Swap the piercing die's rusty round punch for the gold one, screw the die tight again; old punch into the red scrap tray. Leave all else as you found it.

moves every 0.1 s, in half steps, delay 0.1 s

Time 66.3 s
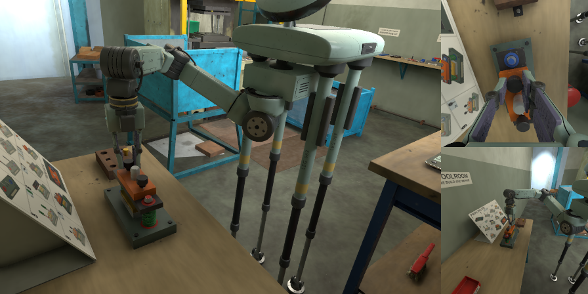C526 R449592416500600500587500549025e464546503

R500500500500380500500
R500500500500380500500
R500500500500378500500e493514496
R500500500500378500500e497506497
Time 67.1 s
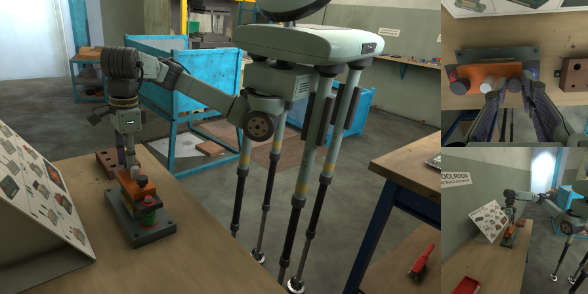C526 R449591416500600500437500578025e459555502

R499500499500378500500e503492500
R499500499500378500500
R500500500500380500500e503494500
R500500500500376500500e500500500
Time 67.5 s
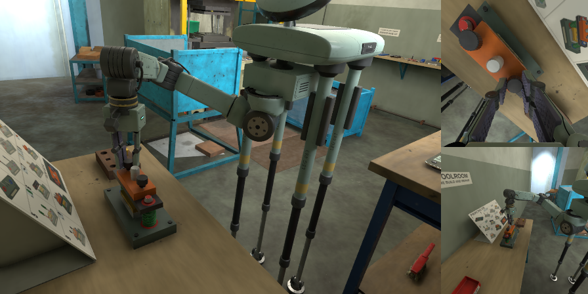C526 R449591416500600500400500501025e459555502

R499500499500378500500e504490501
R500500497500378500500
R501500499500376500500e503494503
R501500499500378500500e500500500
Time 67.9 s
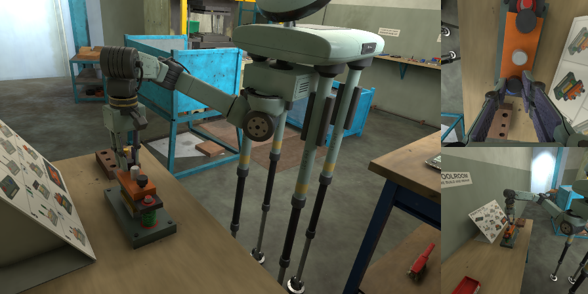C526 R449591416500600500436500423025e459555502

R501500499500378500500e500498500
R500500500500376500500e499504499
R500500500500378500500e501496499
R500498500500378500500e500500500
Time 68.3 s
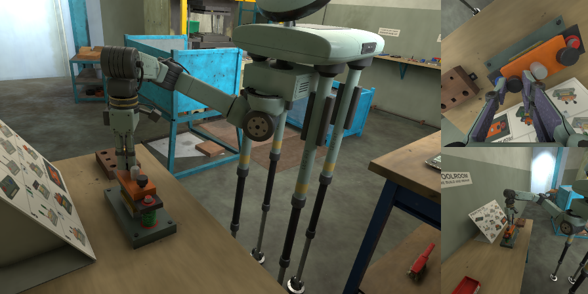C526 R449591416500600500520500402025e459555502

R500498500500386500500
R500496500500426500500
R500494500
R500494500500496500500
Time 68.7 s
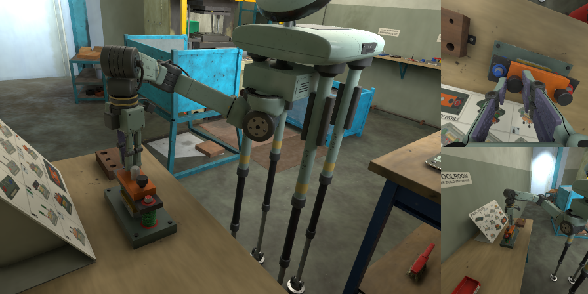C526 R449591416500600500581500441025e459557501

R500496500
hold
hold
R500504500
R500506500500500500510
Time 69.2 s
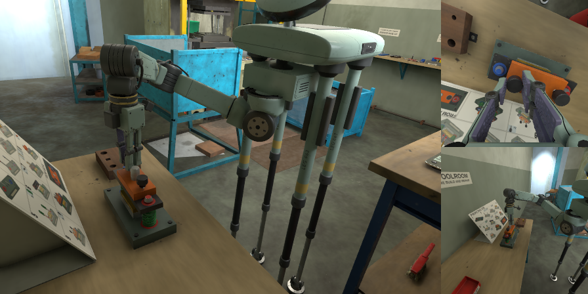C526 R449590415500600500582500443025e459557501

R500506500500500500507
hold
hold
R500496500500506500500
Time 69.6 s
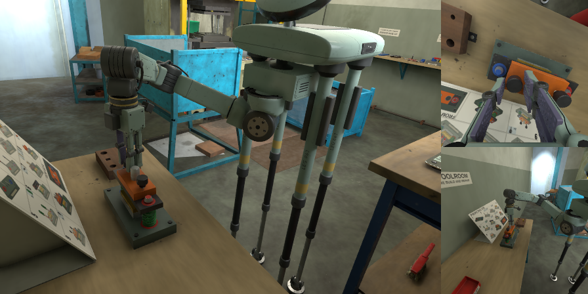C526 R449591415500600500582500443032e458557501

R500482500500542500500
R501468499500582500500
R504466493500602500500e521444496
R510474485500604500500e523442492
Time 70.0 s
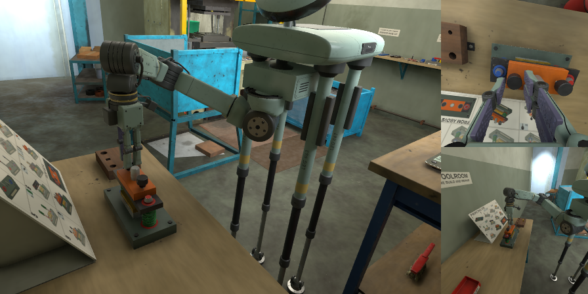C526 R449588415500600500562500421032e460553501

R520486472500604500500
R527496462500606500500e504478470
R527510465499606499500e496498470
R520522472499604499500e490512479
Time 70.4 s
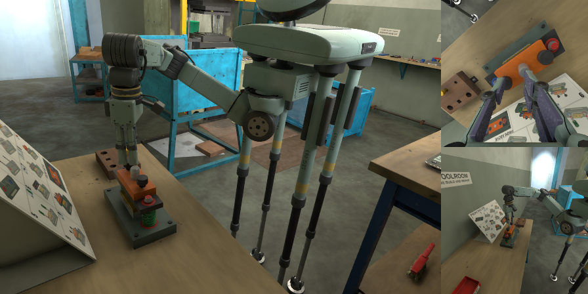C526 R453584410500600500490500400032e463544497

R511532486500606500500e494510491
R503536494500600500500e490520499
R500532500500564500500e490522504
R500524500500524500480
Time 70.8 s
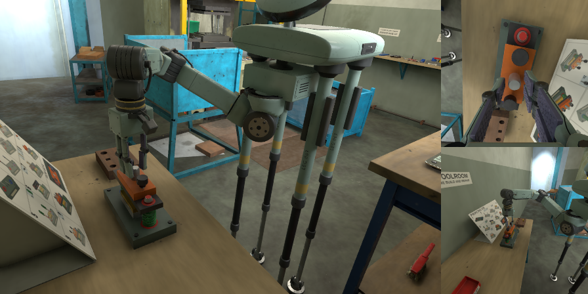C526 R455590406500600500425500434032e462546495

hold
R500504500
hold
hold
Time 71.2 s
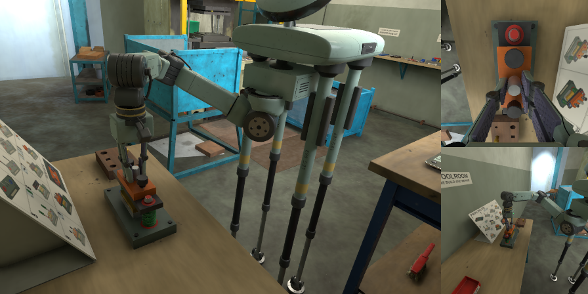C526 R456593406500600501418500442021e461548495

hold
hold
hold
hold
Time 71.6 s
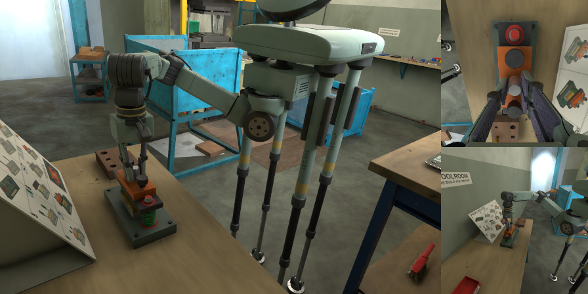C526 R456593406500600500418500442021e461548495

R500494500
R500488500
R500484500
R500480500
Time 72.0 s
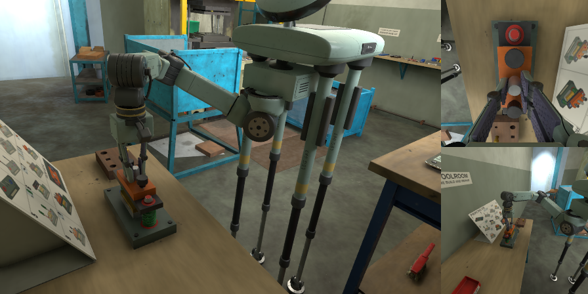C526 R455593406500600501418500442021e461548495

R500480500
R500482500
R501484501
R501484501
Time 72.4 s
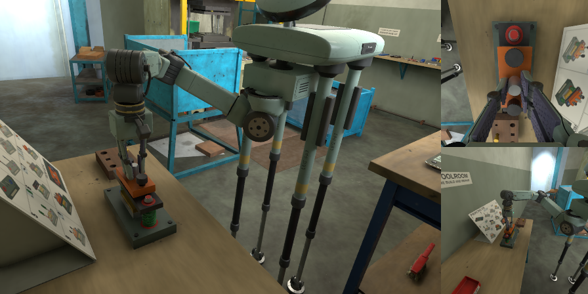C526 R455591406500600501418501442021e461547494

R501484501
R500474500
R500468500
R503468500
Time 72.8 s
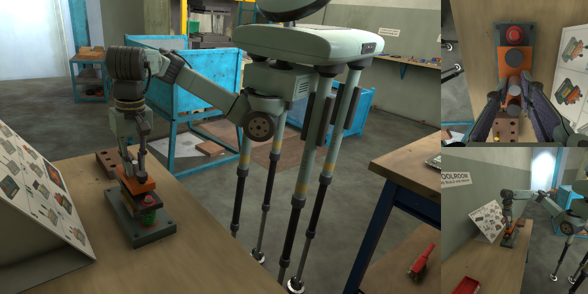C526 R455589406500600501419500442021e462546494

R501478501
hold
hold
hold
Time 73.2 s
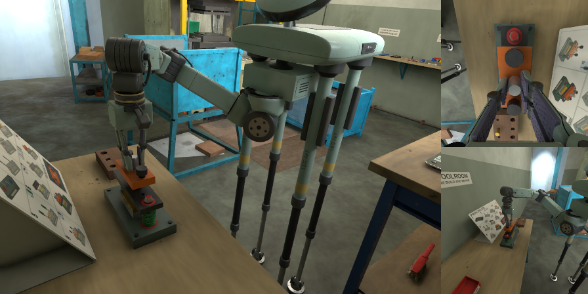C526 R455586406500600500419500442021e462545494

hold
hold
R503492503
hold
R501490501
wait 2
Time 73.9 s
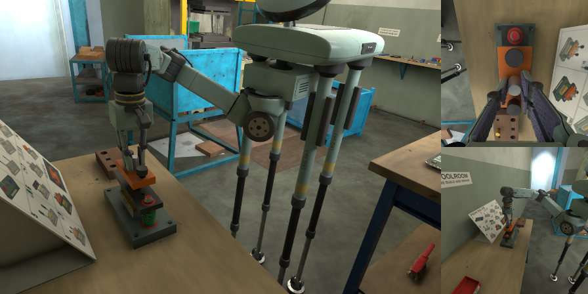C526 R455586407500600500418500442021e462545494

hold
R520492514
R541492530
R561490544
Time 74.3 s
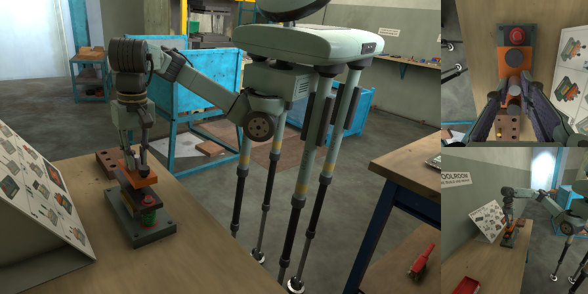C526 R458586408500600500418500442021e462545495

R569492550
R570510551
R562530546
R542558531
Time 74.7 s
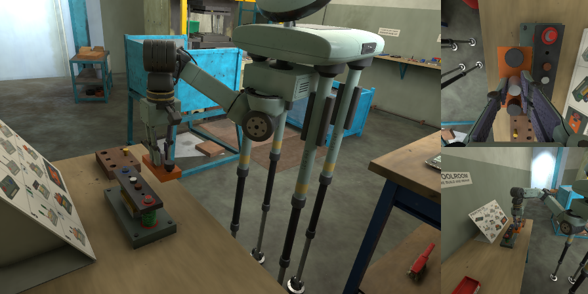C526 R472588418499600500418500442021e465544505

R521578516
R508586506
R503576500
R501560501
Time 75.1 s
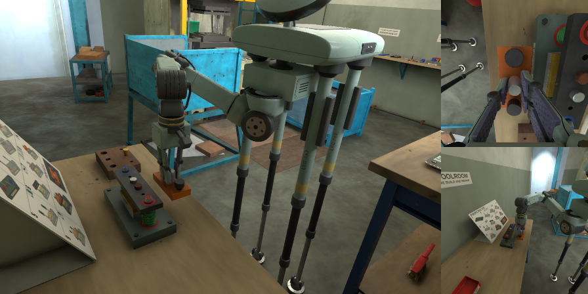C526 R476606421500600500419500442021e464550510

R500540500
R501528501
R500518500
R501506501
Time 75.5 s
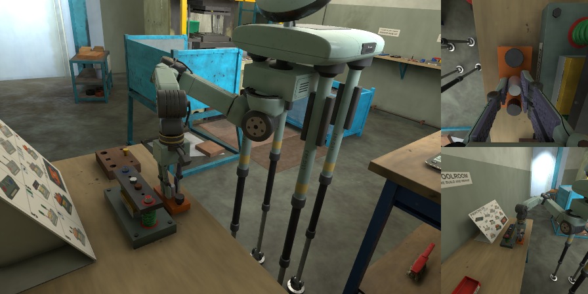C526 R476616421500600500418500442021e462555510

hold
hold
R500494500
R500500500500500500512
hold
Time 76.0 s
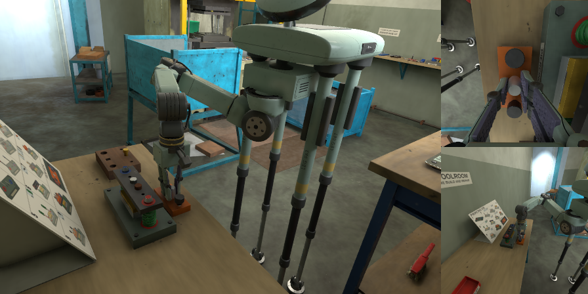C526 R476617421500600500419500442021e462556510

hold
R500502500
R500498500
R500480500
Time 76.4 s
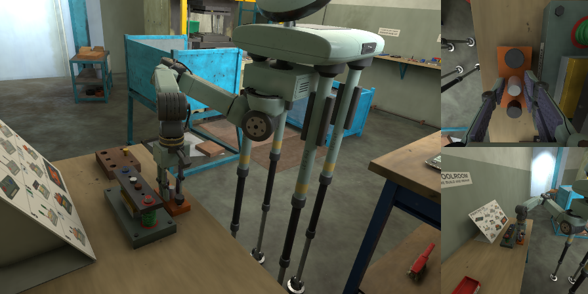C526 R476617421500600500418500442033e461556510

R500456500
R500432500
R499420499500500500494
R492418491
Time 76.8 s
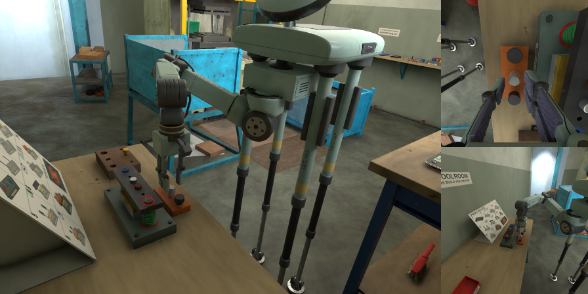C526 R476606421500600500419500442033e463553510

R479426481
R462448464
R449470449e493484450
R441490440
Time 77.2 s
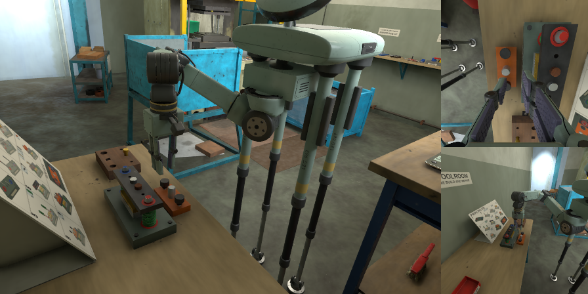C526 R470593416500600500419500442027e464547506

R442498442
R452502454
R463502466
R480502480
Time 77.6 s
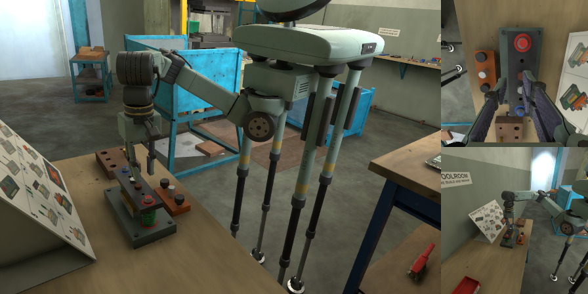C526 R459592405501600501419501442027e461547494

hold
hold
hold
R500514500
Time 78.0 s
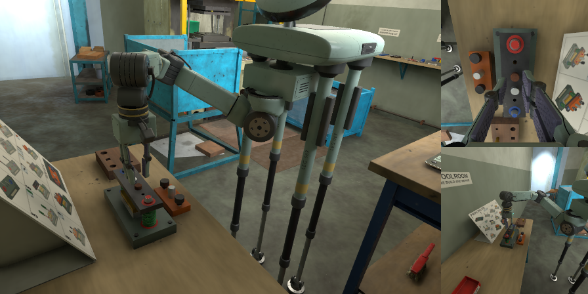C526 R458592403500600500419500442027e461547492

R500528500
R500534500
R500530500
R500518500
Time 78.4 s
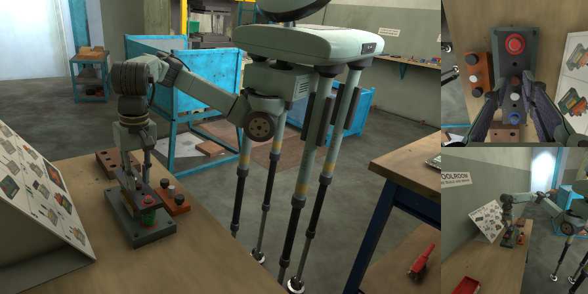C526 R458598403500600500419500442027e460549492

hold
hold
R500500500500500500485
hold
hold
